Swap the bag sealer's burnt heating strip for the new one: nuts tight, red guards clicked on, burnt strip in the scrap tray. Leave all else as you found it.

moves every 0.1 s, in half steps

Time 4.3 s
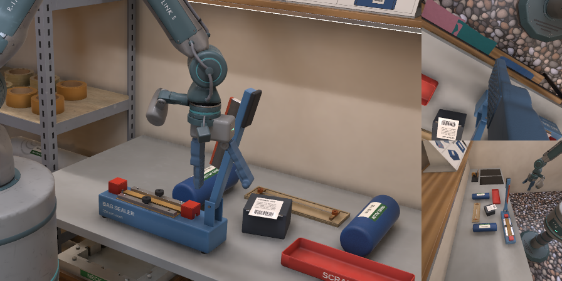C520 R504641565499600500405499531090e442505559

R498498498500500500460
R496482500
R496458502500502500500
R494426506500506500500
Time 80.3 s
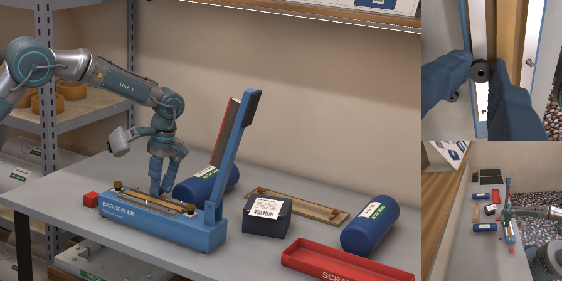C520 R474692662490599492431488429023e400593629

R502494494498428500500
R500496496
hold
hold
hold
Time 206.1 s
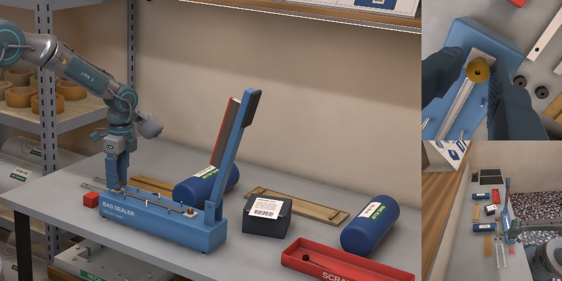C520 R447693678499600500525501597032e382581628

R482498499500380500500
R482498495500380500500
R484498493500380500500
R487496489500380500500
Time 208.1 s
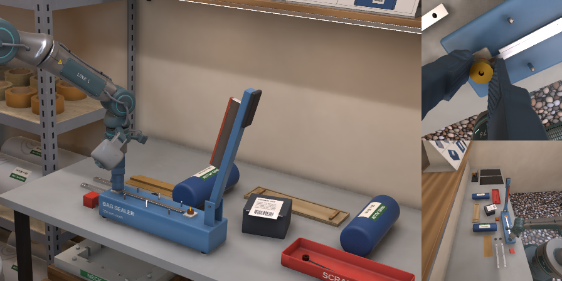C520 R446694672499600500521500402022e380579625

R492496497500548500500
R488496499500590500500
R486496501500612500500
R486496503500616500500
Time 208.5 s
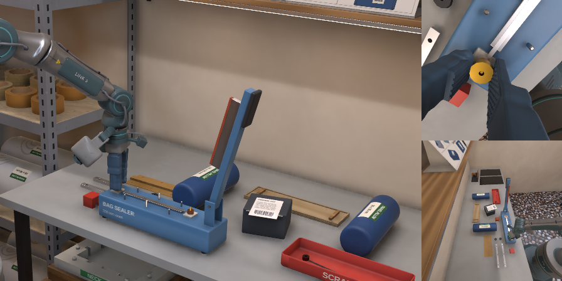C520 R445694672500600499468499405022e379579625

R488496505500616500500
R489496507502616500500
R491496507502614500500
R493496510502614500500
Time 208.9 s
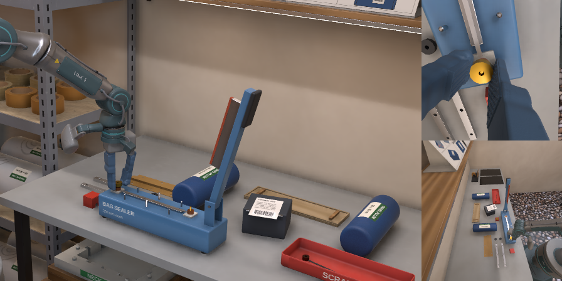C520 R443694674500600499408499462022e379579625

R495496510502616500500
R497496510502616500500
R501496510502614500500
R501496508502614498500
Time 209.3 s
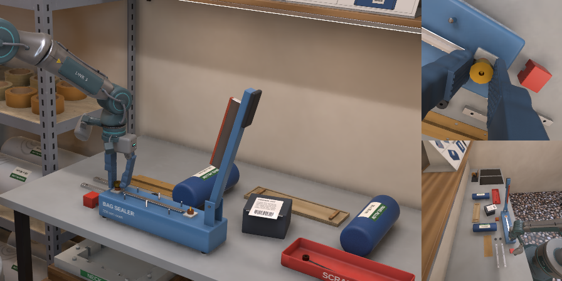C520 R443694676499600499410499543022e380580626

R506496506502616498500
R506496506500616498500
R508496503500616498500
R508496501500616498500
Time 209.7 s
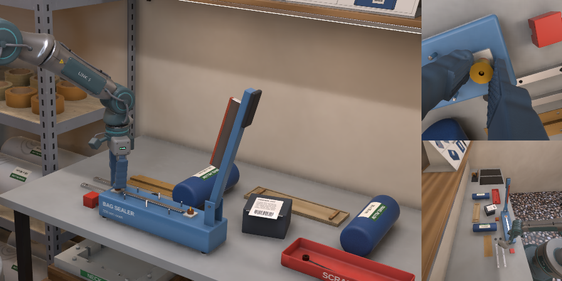C520 R445694677499600500473500596022e381580627

R508496499500616498500
R508496497500614498500
R508496495500614498500
R507496492500616500500
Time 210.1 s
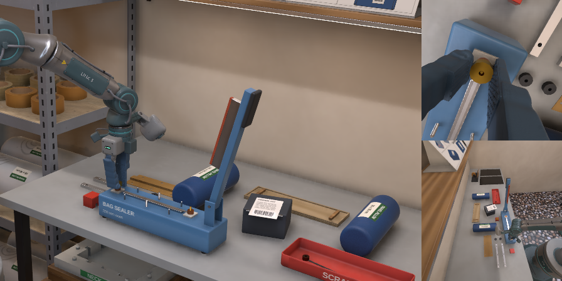C520 R447694677499600500554500584022e382581627

R505496490500616500500
R503496488498616500500
R501496488498616500500
R499496488498616500500
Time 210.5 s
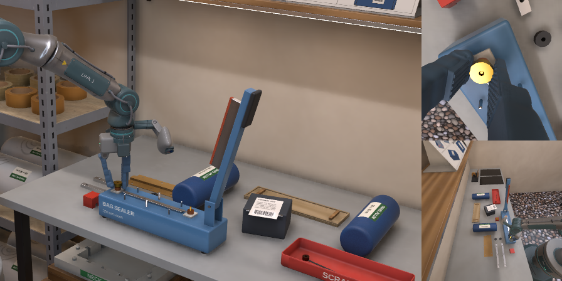C520 R449694675499600501599501515022e382581626

R497496488498614500500
R495496488498606500500
R495496492498568500500
R496496496498526500500
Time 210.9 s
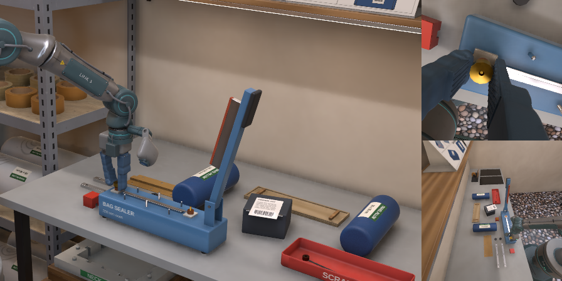C520 R448694673500600500585500447022e381580626

hold
R498496498500500500500
hold
R498496498500500500510
hold
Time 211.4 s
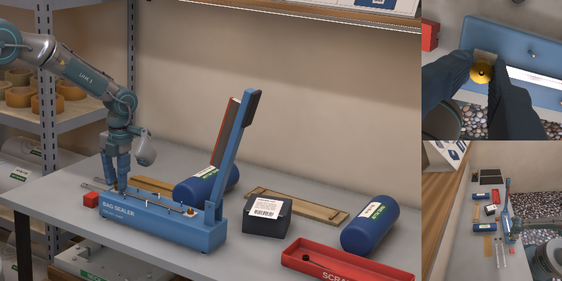C520 R448694673500600500584500445022e381580626

hold
hold
R498498500500492500500
R504498504500450500500
